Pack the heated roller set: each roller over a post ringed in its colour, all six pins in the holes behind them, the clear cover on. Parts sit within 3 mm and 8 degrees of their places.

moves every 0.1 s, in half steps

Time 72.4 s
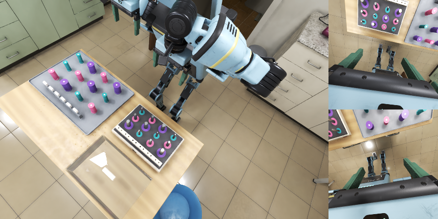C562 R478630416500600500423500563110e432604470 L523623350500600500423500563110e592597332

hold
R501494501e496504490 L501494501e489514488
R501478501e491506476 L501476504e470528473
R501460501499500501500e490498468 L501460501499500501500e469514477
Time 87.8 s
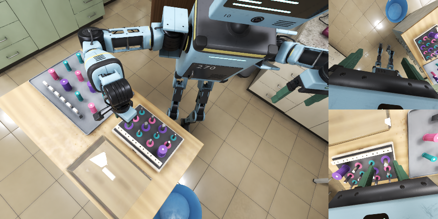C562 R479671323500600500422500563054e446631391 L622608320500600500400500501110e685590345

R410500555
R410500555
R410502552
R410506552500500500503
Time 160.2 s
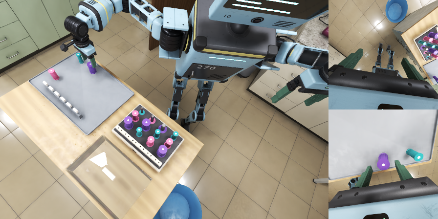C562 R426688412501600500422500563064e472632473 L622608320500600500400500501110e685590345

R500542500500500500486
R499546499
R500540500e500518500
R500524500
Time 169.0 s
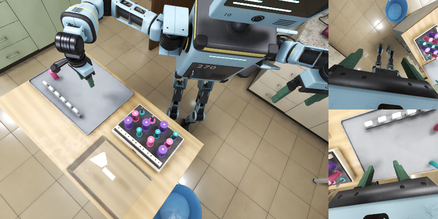C562 R433671369501600500422500563055e451620443 L622608320500600500400500501110e686589345

R402500546e506498513
R403500548e501500504
R403498548e499502499
R403500545
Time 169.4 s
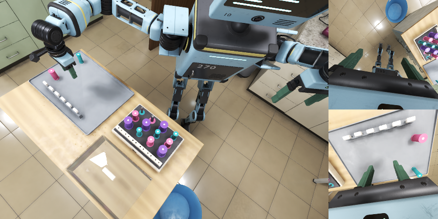C562 R412671380501600500422501563055e452620445 L622608320500600500400500501110e685589345

R403504545
R403508545
R406520545
R415536540
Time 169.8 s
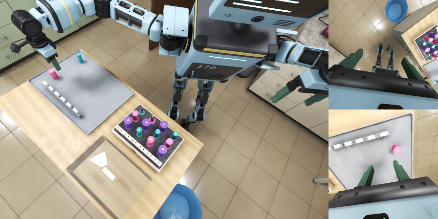C562 R391673390501600500422501563055e450621439 L622608320500600500400500501110e685589345

R431556531
R452566519
R476560509
R493544501
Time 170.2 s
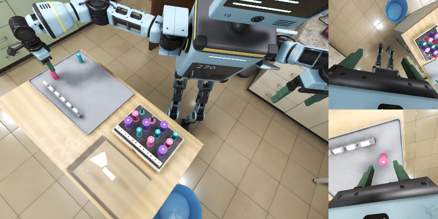C562 R380685395501600500422501563055e447625432 L622608320500600500400500501110e685589345

hold
R501506499
hold
hold
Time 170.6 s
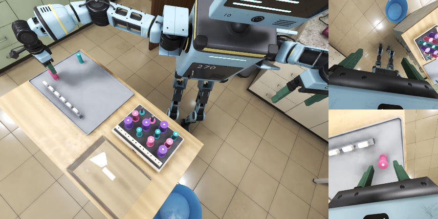C562 R380688395500600500422500563055e447626432 L622608320500600500400500501110e685589345

hold
R499520499500500500497
R499540499
R499546499
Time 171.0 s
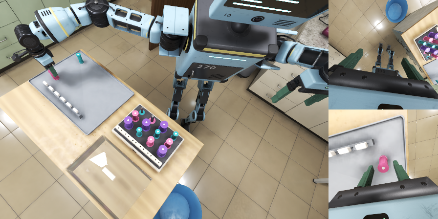C562 R380694395500600500422500563055e447627431 L622608320500600500400500501110e685589345

R499538499
R500522500
R500506500500500500490
hold
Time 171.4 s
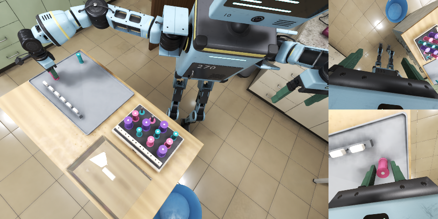C562 R380698395500600500422500563042e446628430 L622608320500600500400500501110e685589345

R501500499500500500476
hold
hold
hold
R500496500
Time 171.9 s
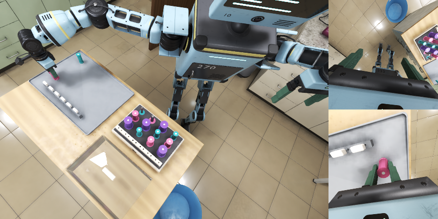C562 R380698395500600500422500563029e446628430 L622608320500600500400500501110e685589345

R500474500
R500446500
R499420501
R503406500e502486509
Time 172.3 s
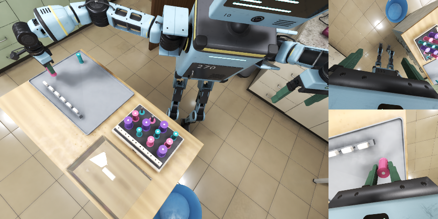C562 R380687395500600500422500563029e447625432 L622608320500600500400500501110e685589345

R517404492
R536412483
R562436473
R585462463
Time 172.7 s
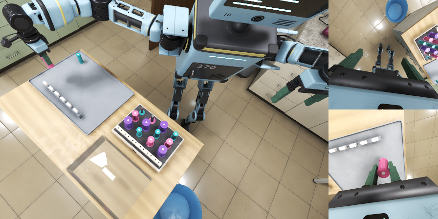C562 R385670392500600500422500563029e449621437 L622608320500600500400500501110e685589345

R596484456
R600496455
R600500455
R600502455e506504516
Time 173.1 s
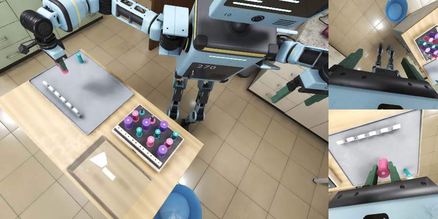C562 R408667382499600500422499563029e452619445 L622608320500600500400500501110e685589345

R601502454e503506506
R601502454e500504500
R600502455e496502493
R600500455e494502487
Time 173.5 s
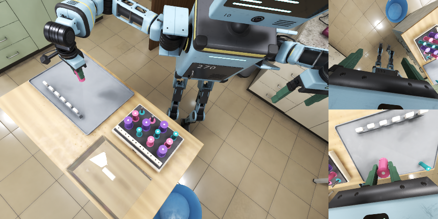C562 R429667372499600500422499563029e452620445 L622608320500600500400500501110e685589345

R600502455e490504477
R600502455e486508467
R598500454
R598500454
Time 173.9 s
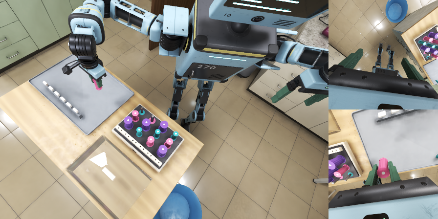C562 R448667364499600500422499563029e449621438 L622608320500600500400500501110e685589345

R600500455
R600500455
R598502457
R598502457
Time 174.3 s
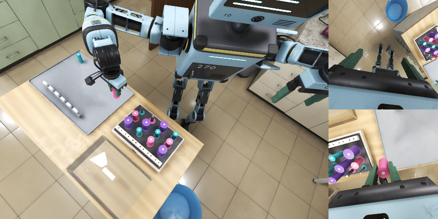C562 R472667353499600500422499563029e445623423 L622608320500600500400500501110e685589345

R598500457
R598500457
R597500455
R597502455e519532378
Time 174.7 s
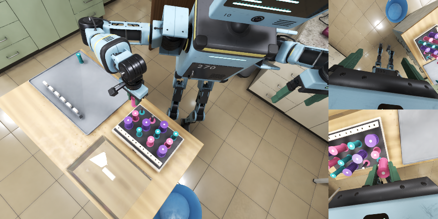C562 R493667343499600501422499563029e445631399 L622608320500600500400500501110e685589345

R593506459
R585512463499500499500
R561524475
R535530485
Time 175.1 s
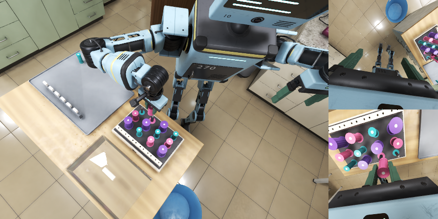C562 R511670335500600500422500563029e451636378 L622608320500600500400500501110e685590345

R515520492
hold
hold
hold
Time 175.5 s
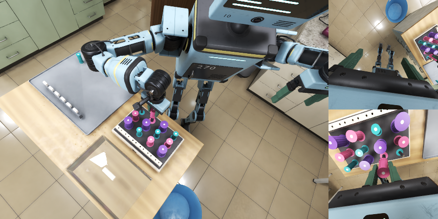C562 R513673334500600500422500563029e452637376 L622608320500600500400500501110e685590345

R499512501
R500526503
R500538503
R500544500
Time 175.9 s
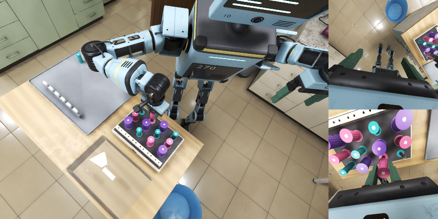C562 R513679334500600500422500563029e451639378 L622608320500600500400500501110e685590345

R500546497
R500546500
R500538500
R500526500
